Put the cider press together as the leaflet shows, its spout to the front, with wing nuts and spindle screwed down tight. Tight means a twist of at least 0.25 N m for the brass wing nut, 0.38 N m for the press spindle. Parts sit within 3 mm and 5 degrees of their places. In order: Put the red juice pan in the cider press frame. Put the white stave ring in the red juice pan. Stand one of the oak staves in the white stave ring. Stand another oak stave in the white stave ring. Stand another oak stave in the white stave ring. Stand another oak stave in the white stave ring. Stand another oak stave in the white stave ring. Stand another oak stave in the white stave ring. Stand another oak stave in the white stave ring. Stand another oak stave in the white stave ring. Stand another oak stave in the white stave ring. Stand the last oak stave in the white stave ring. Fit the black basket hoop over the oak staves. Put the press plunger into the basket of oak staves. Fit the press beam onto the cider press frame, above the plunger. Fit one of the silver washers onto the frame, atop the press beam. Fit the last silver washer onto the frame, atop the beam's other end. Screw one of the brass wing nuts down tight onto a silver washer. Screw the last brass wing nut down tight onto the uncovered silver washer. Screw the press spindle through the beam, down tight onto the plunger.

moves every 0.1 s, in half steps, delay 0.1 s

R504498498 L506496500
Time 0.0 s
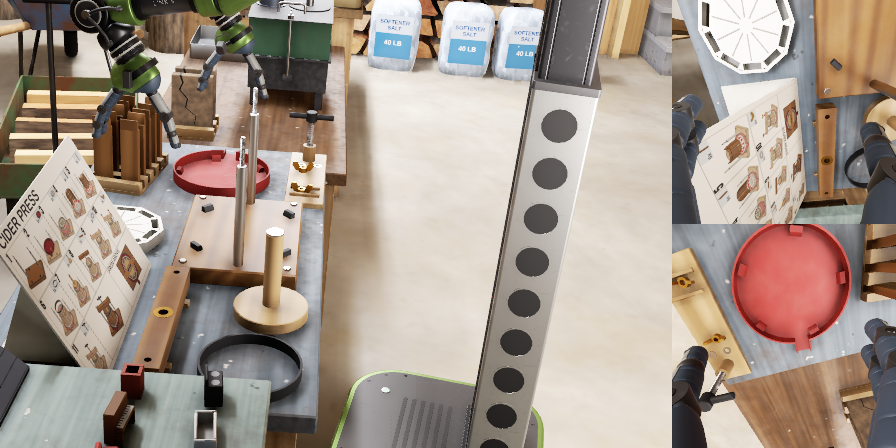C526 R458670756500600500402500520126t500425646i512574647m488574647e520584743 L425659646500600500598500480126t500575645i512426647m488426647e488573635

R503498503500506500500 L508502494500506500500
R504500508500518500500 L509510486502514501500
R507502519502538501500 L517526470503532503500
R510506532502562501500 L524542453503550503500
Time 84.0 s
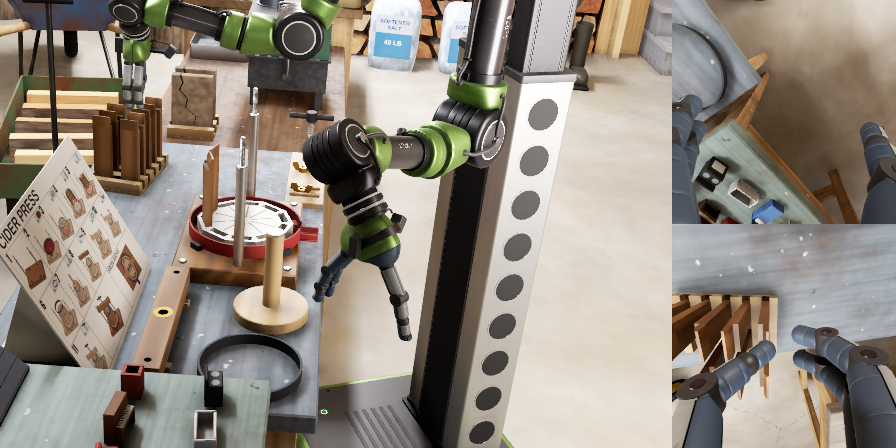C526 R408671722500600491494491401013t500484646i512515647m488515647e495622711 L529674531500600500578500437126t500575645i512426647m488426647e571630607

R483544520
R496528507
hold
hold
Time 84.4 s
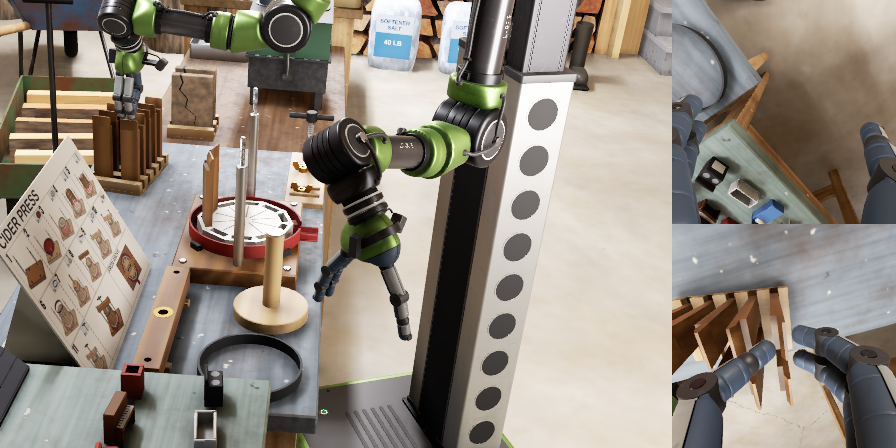C526 R405678726499600492484492402013t500484646i512515647m488515647e489619713 L529674531500600500578500437126t500575645i512426647m488426647e571630607

hold
hold
R500502500
R500506497
R500512497
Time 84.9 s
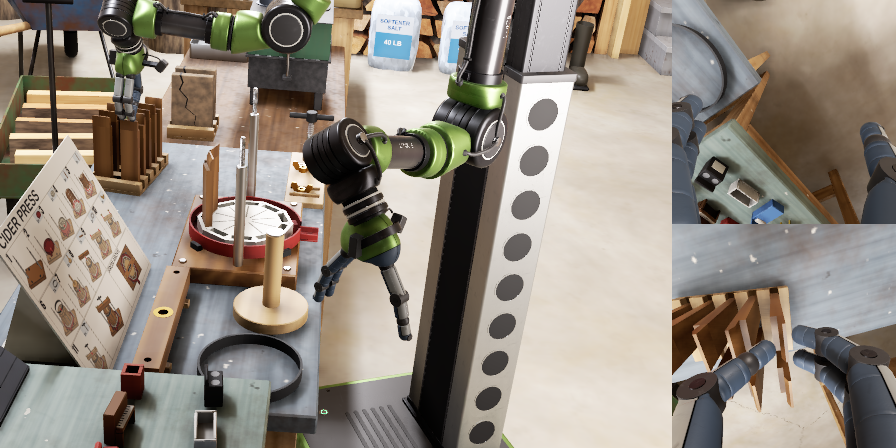C526 R404679726499600493484492402013t500484646i512515647m488515647e489619713 L529674531500600500578500437126t500575645i512426647m488426647e571630607

R500518497
R501522498
R501522498
R502518501
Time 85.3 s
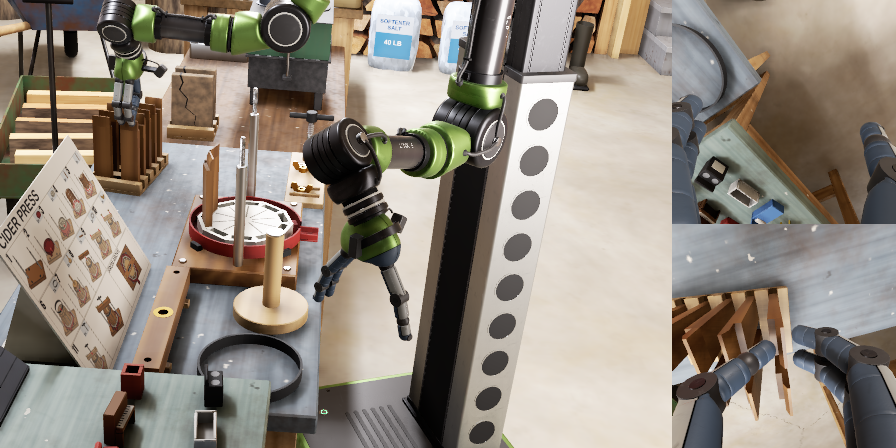C526 R404682726499600493484492402013t500484646i512515647m488515647e488619713 L529674531500600500578500437126t500575645i512426647m488426647e571630607

R502514501
hold
hold
hold
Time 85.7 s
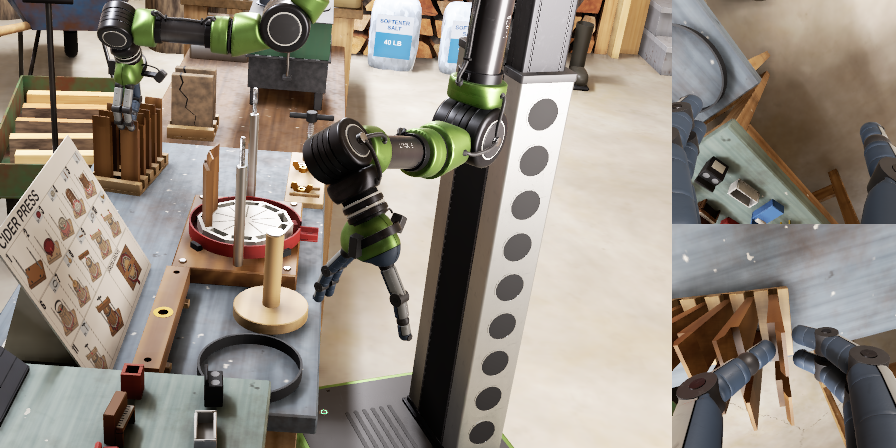C526 R404684726499600493484492402013t500484646i512515647m488515647e488619713 L529674531500600500578500437126t500575645i512426647m488426647e571630607

hold
R503500500t500505500i500494500m500494500
hold
Rt500505500i500494500m500494500
Rt500505500i500494500m500494500
Rt500501499i500498499m500498499
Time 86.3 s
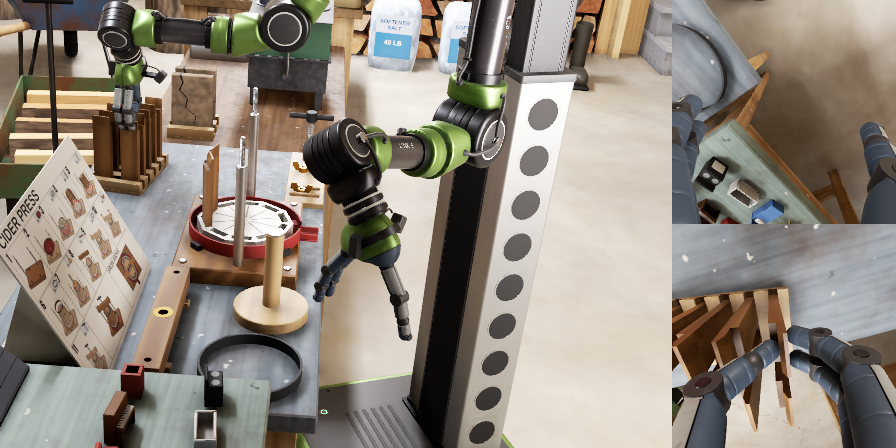C526 R404684726499600493484492402004t500488646i512510648m488510648e488619713 L529674531500600500578500437126t500575645i512426647m488426647e571630607

R503494500t500510495i500492496m500492496
R503482500t500519489i500485492m500485492
R503464500499498502500t500525486i500481490m500481490
R511442493499496502500
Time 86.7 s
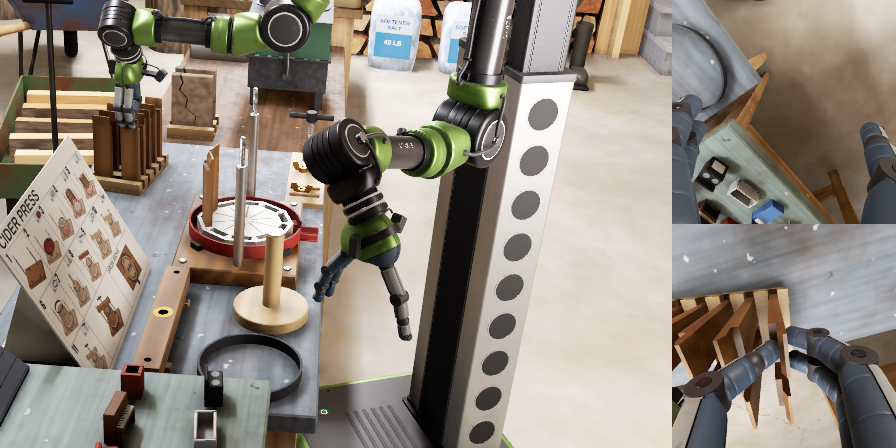C526 R404682725499600492485492401001t500490645i512508646m488508646e489619713 L529674531500600500578500437126t500575645i512426647m488426647e571630607

R527428484499490502500t500523487
R559424461500478500500
R591432438498466499500
R618446422498456499500
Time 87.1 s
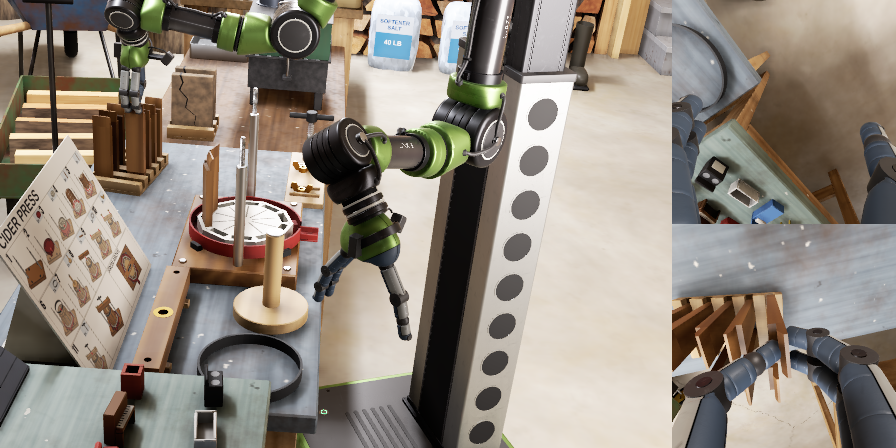C526 R409672722499600492492492401001t500490644i512508646m488508646e493621712 L529674531500600500578500437126t500575645i512426647m488426647e571630607

R635460412498452499500
R643472408500448500500
R644480407500446500500
R646488408498446499500
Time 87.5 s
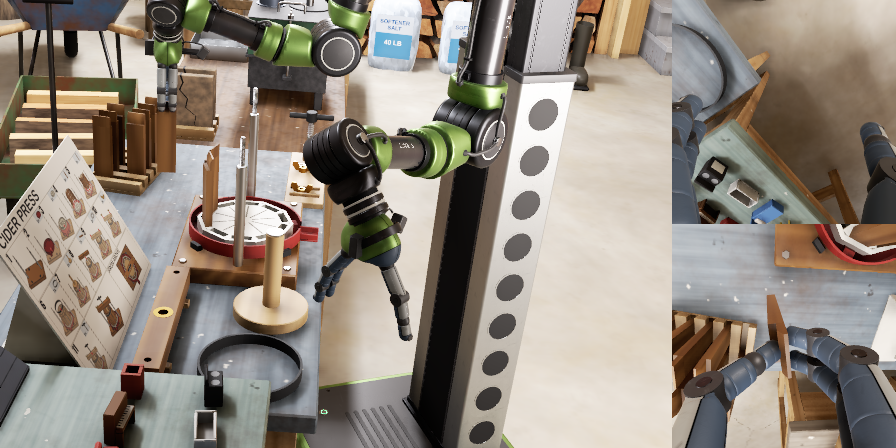C526 R434665705501600492523492403001t500490644i512508646m488508646e519629710 L530674531500600500578500437126t500575645i512426647m488426647e571630607

R643492408498448499500
R633504411498450499500
R619514418497456497500
R592522434497466497500
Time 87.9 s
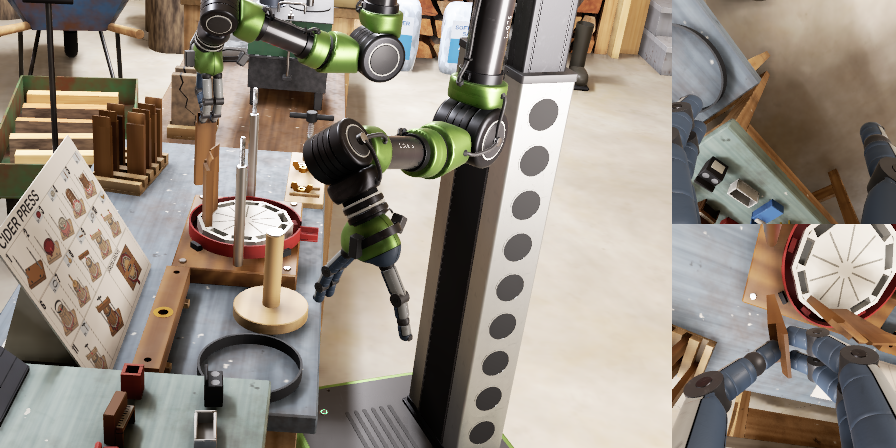C526 R456665691503600493549492413001t500490644i512508646m488508646e538630715 L530674531500600500578500437126t500575645i512426647m488426647e571630607

R564522452497476497500
R536516473
hold
R507504495
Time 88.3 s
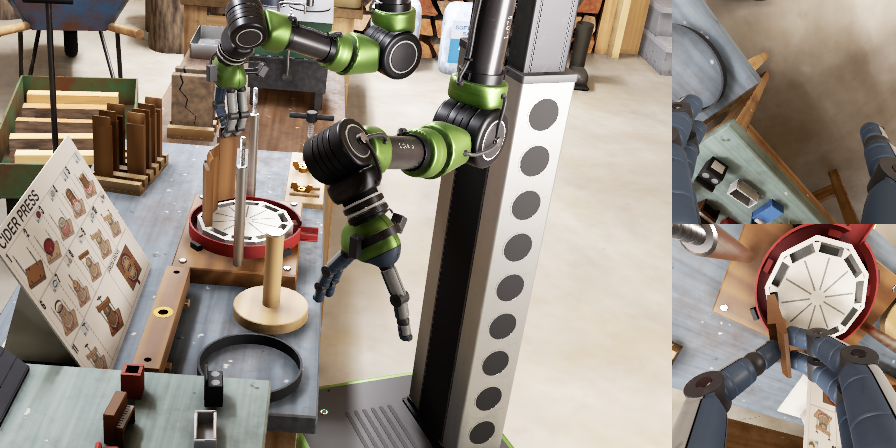C526 R464668685505600492558491419001t500490644i512508646m488508646e543630718 L529674531500600500578500437126t500575645i512426647m488426647e571630607

hold
hold
hold
R502502501
R501504498500498500500
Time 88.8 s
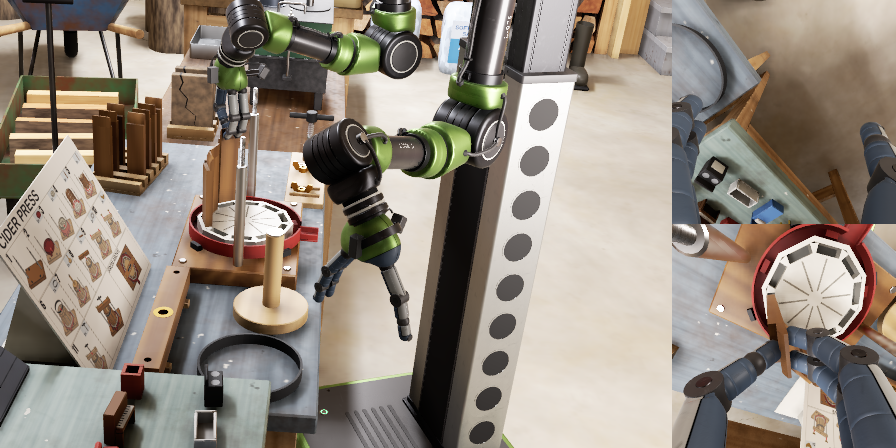C526 R464668684505600492558490419001t500490644i512508646m488508646e543630718 L529674531500600500578500437126t500575645i512426647m488426647e571630607

R500508497
R500508497
hold
R500506500t500522488i500481490m500481490
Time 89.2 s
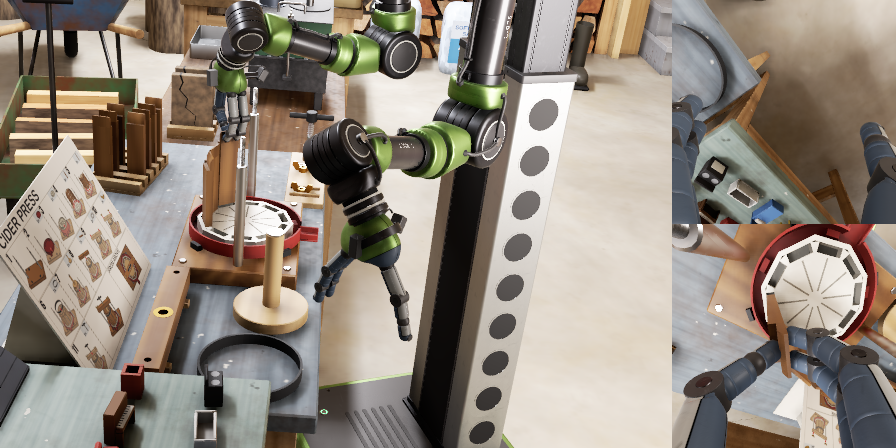C526 R464670684505600492558490419001t500490644i512508646m488508646e543630718 L529674531500600500578500437126t500575645i512426647m488426647e571630607

R502508501
R502510501
R503512503
R503514503499500502500
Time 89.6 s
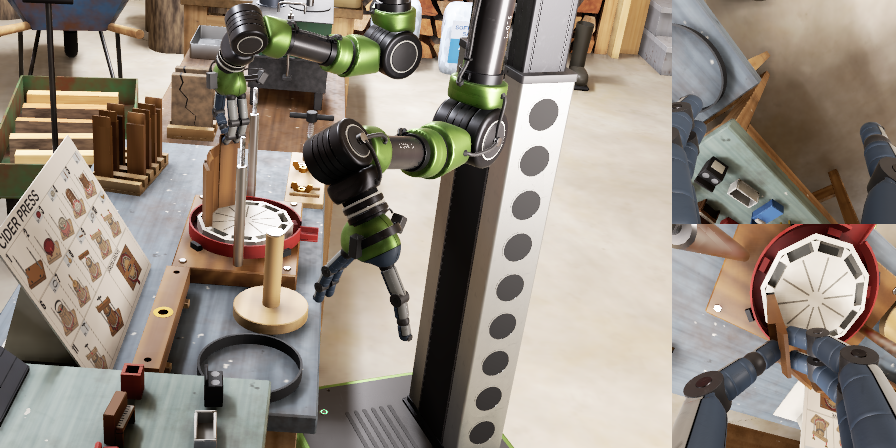C526 R464671684505600492558490419001t500490644i512508646m488508646e543630718 L529674531500600500578500437126t500575645i512426647m488426647e571630607

R503514503
R502514504
R502512504497500500500
R502512504
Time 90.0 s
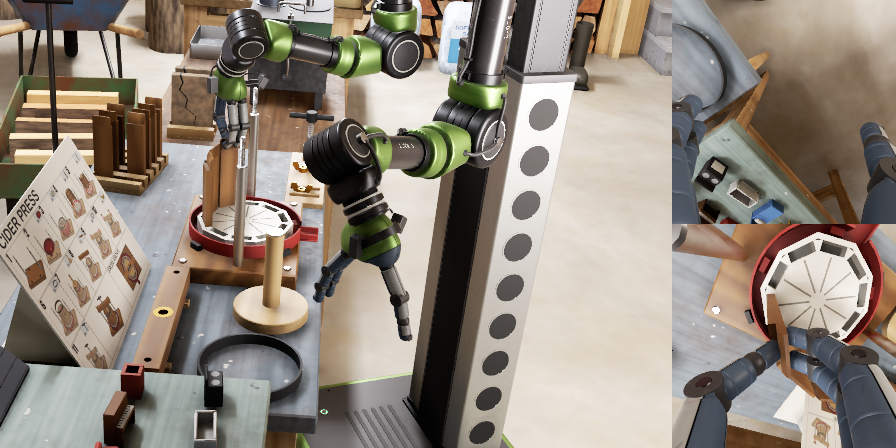C526 R464674684505599491558490419001t500490644i512508646m488508646e544630719 L529674531500600500578500437126t500575645i512426647m488426647e571630607

R502512504496500502500
R503510505
hold
hold
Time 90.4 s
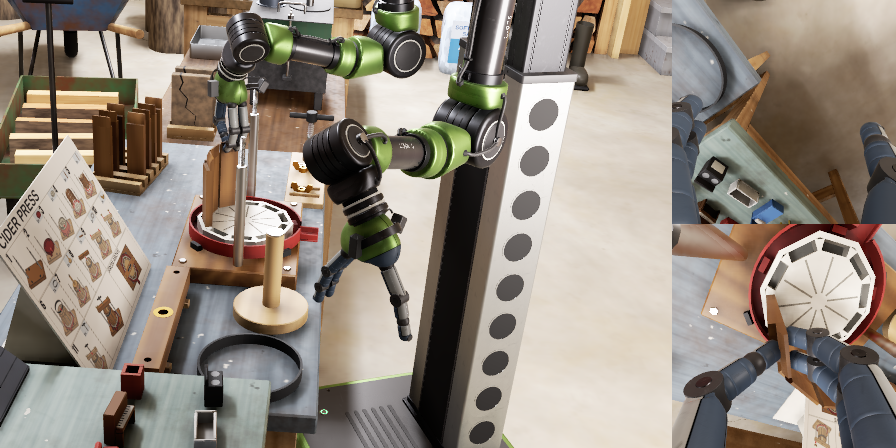C526 R464676684504599490559489420001t500490644i512508646m488508646e545629720 L529674531500600500578500437126t500575645i512426647m488426647e571630607

hold
R502502501
hold
R502500501t500511495i500490496m500490496
Rt500499500i500499500m500499500
R502492501t500499500i500501500m500501500
R502478501t500498500i500503500m500503500
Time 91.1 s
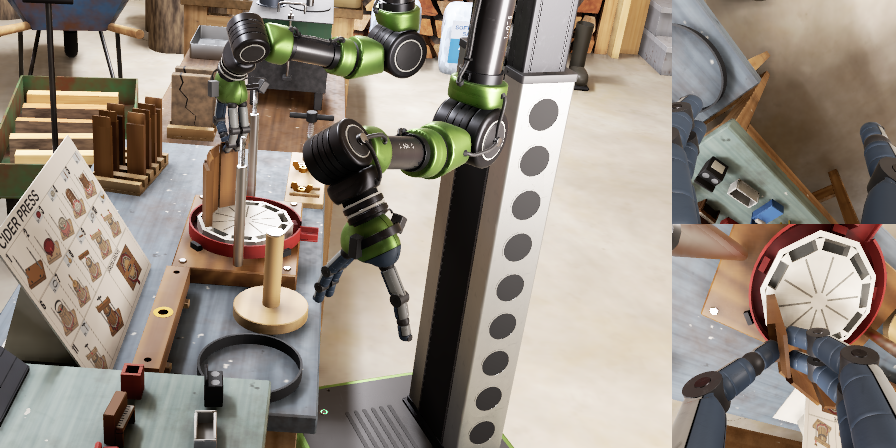C526 R464676684504599490558489420003t500488645i512509647m488509647e546629720 L529674531500600500578500437126t500575645i512426647m488426647e571630607

R496466505500504500500t500497500i500504500m500504500
R489456509500512500500
R476462519497526500500i500503500m500503500
R460474529497542500500
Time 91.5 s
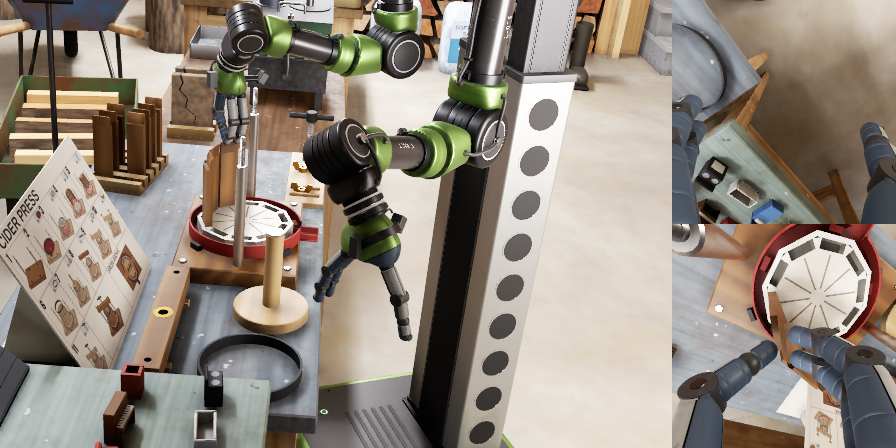C526 R462670686504599489554489416010t500485645i512513647m488513647e543630718 L529674531500600500578500437126t500575645i512426647m488426647e571630607

R444494539496558499500i500502500m500502500
R432518547496570499500t500499501
R424540553494580500500
R418558557493586502500
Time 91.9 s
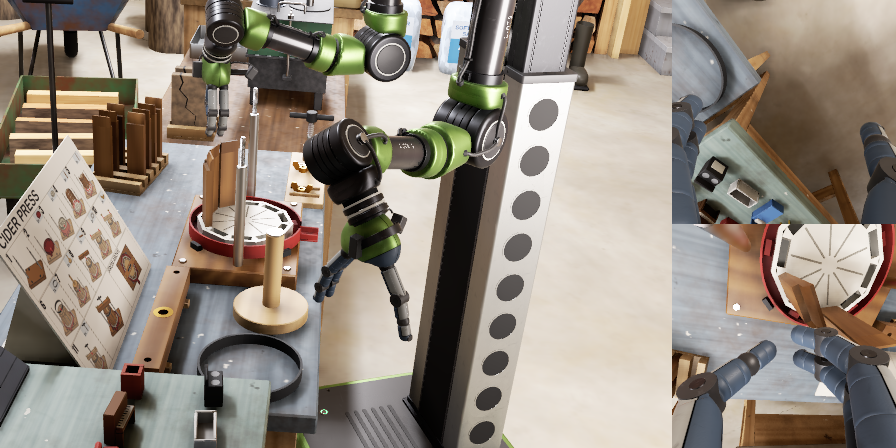C526 R451671692499599485520486403013t500484646i512515647m488515647e535630713 L529674531500600500578500437126t500575645i512426647m488426647e571630607

R416566560493590505500
R416572560492594506500
R416572560492598506500
R415570557489600507500
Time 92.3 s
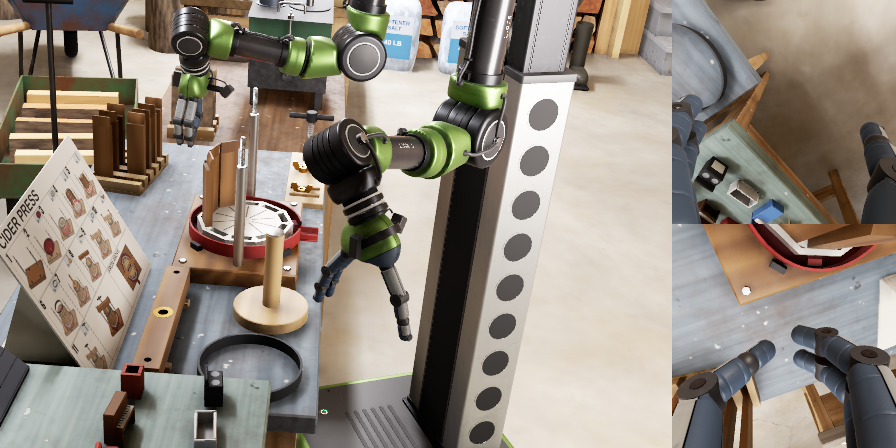C526 R439682700490598484475482405013t500484646i512515647m488515647e526630711 L529674531500600500578500437126t500575645i512426647m488426647e571630607

R417562555491602508500
R421554551491606508500
R423542548491612508500
R429532544492616506500
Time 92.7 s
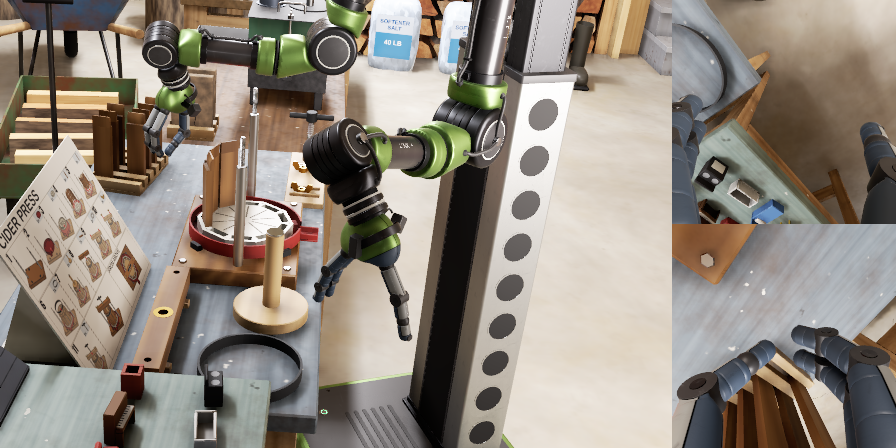C526 R423693710476596489423474442013t500484646i512515647m488515647e509627711 L529674531500600500578500437126t500575645i512426647m488426647e571630607

R433516543492620504500
R440502541492624501500
R445482540492626501500
R452466541491628498500
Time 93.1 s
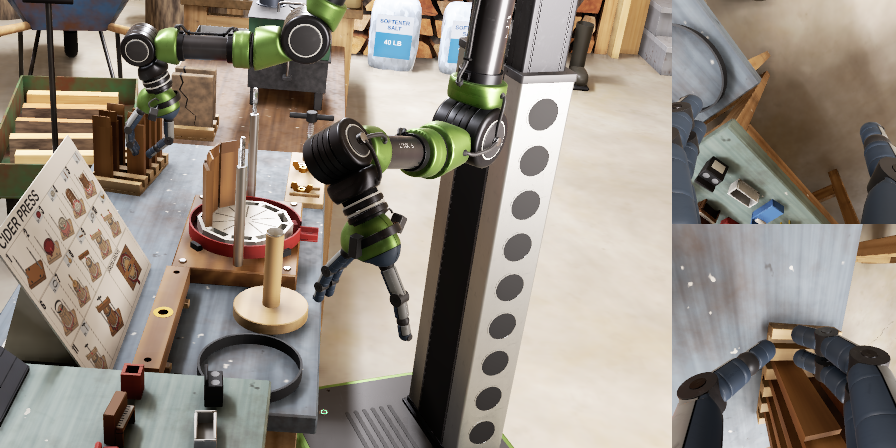C526 R412695717471596503404471506013t500484646i512515647m488515647e496623714 L529674531500600500578500437126t500575645i512426647m488426647e571630607

R461452540491622495500
R468442538490610494500
R473438538490596494500
R475438539491584492500
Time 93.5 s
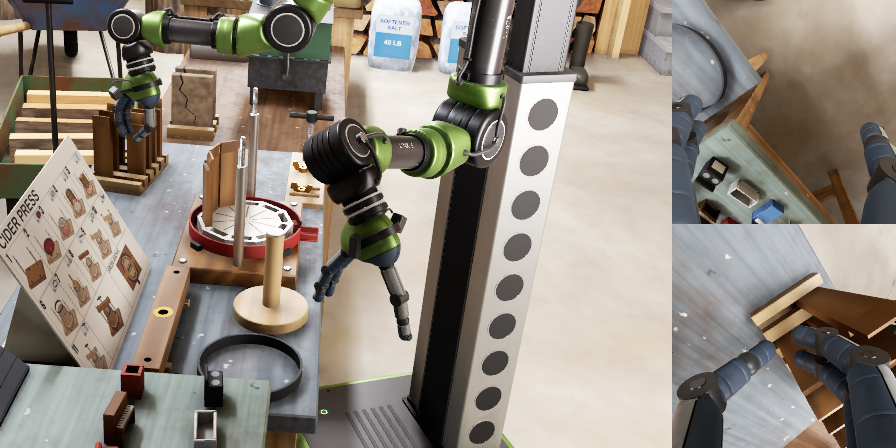C526 R405686723480597515427475564013t500484646i512515647m488515647e489619717 L529674531500600500578500437126t500575645i512426647m488426647e571630607

R474440546491576492500
R472444552491570492500
R467448564488572492500
R461454580487580494500
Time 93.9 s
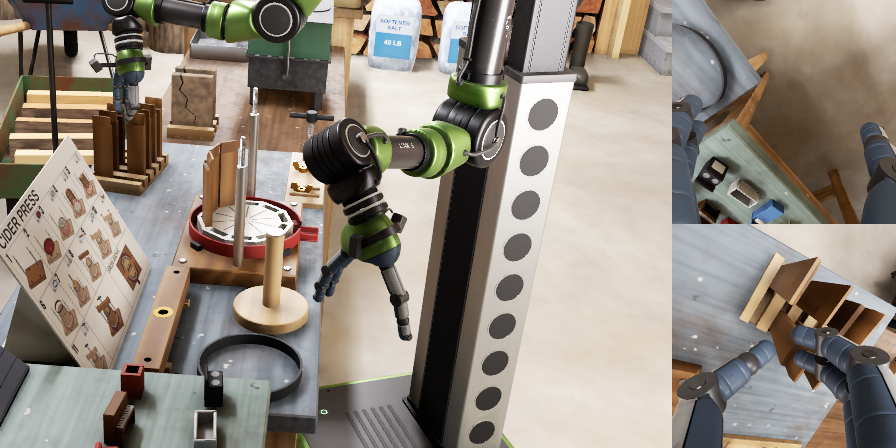C526 R401677731491598516460482590013t500484646i512515647m488515647e483615722 L529674531500600500578500437126t500575645i512426647m488426647e571630607

R456468589485586496500
R457490592485584496500
R465510578488570498500
R478526554493548499500
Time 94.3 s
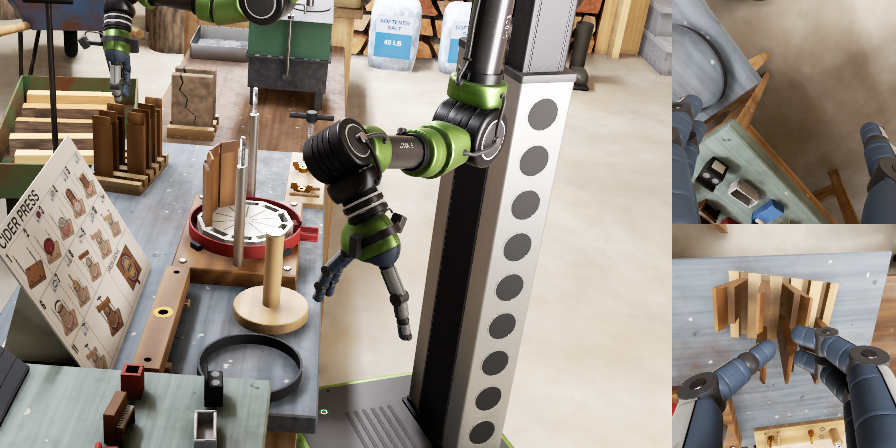C526 R394675746501600509504491599013t500484646i512515647m488515647e476608731 L529674531500600500578500437126t500575645i512426647m488426647e571630607

R490528528497526500500
R497518510
hold
hold
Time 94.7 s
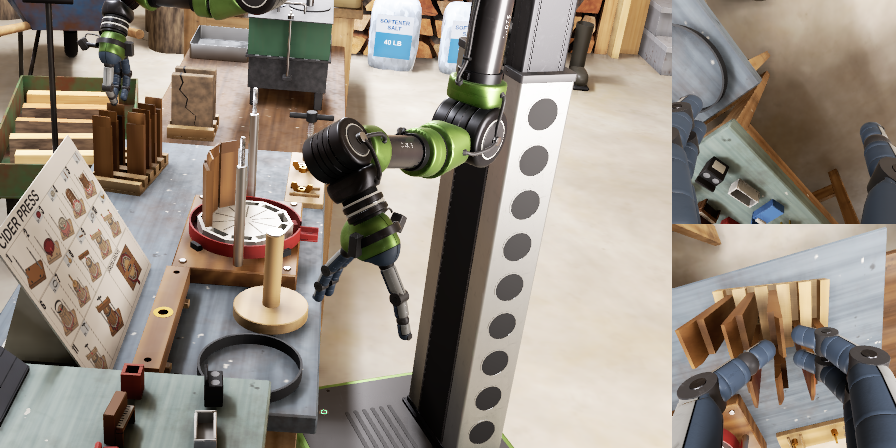C526 R392678749502600508515492598013t500484646i512515647m488515647e474606734 L529674531500600500578500437126t500575645i512426647m488426647e571630607

hold
hold
R500502500
R499506502
R497512500
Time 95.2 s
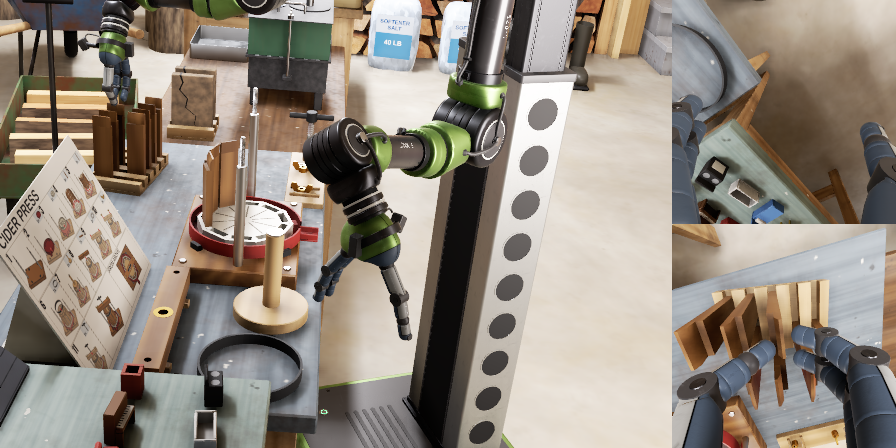C526 R392679749502600508515492598013t500484646i512515647m488515647e474606734 L529674531500600500578500437126t500575645i512426647m488426647e571630607

R499518502
R500522500
R503522500
R503518500
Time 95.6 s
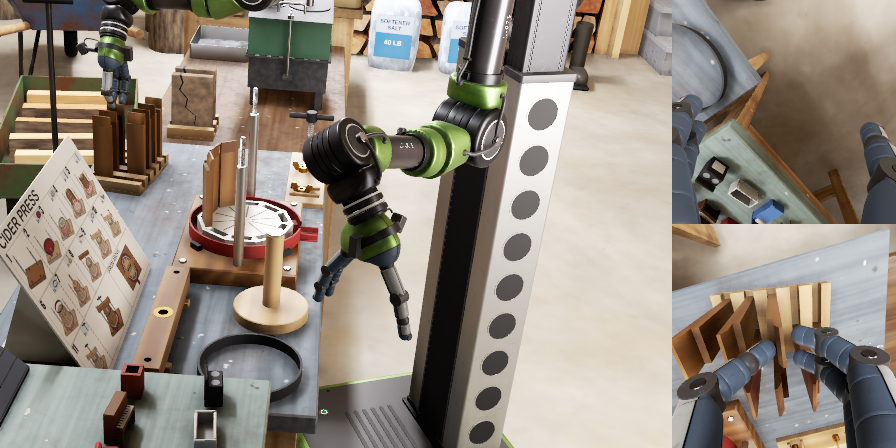C526 R391682749502600508515492598013t500484646i512515647m488515647e472604734 L529674531500600500578500437126t500575645i512426647m488426647e571630607

R503512500
hold
R501500498
hold
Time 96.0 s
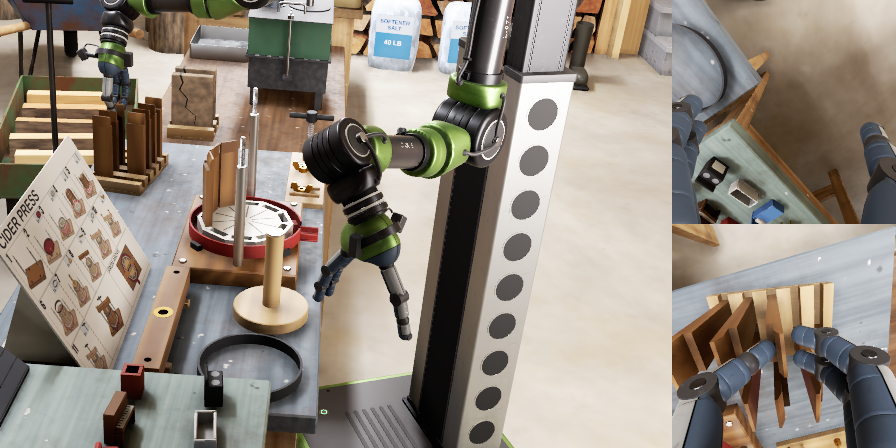C526 R391684749502600508515492598013t500484646i512515647m488515647e472603735 L529674531500600500578500437126t500575645i512426647m488426647e571630607

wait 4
R503496497
hold
hold
R503498500
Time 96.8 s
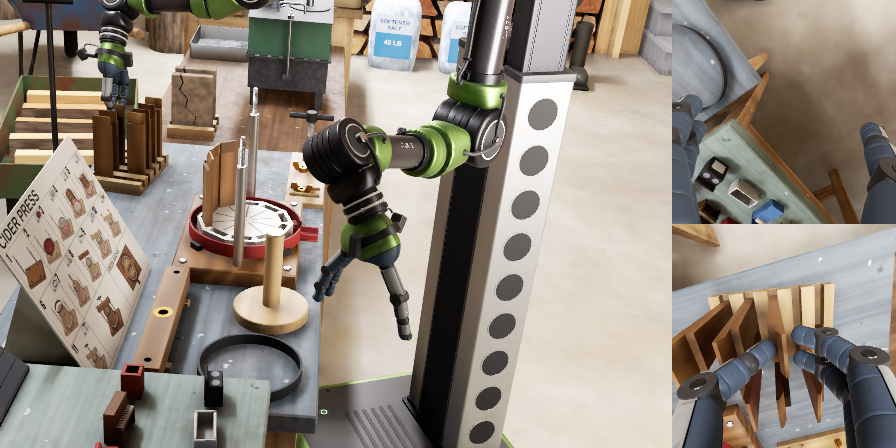C526 R391684749502600508515492598013t500484646i512515647m488515647e472603734 L529674531500600500578500437126t500575645i512426647m488426647e571630607

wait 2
R503498500t500506500i500495500m500494500
R503500500
Rt500506500i500495500m500494500
R503498500t500506500i500495500m500494500
